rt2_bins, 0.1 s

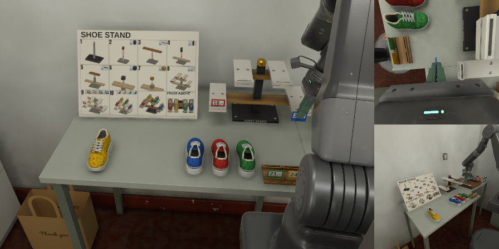R 512 -66 122, 1 26 -97, 100 -2 1, 2. Base. Camera -324 223 687, 80 5 -60, 6 -100 0

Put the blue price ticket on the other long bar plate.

0 139 121 132 128 128 128 255 128 128 128
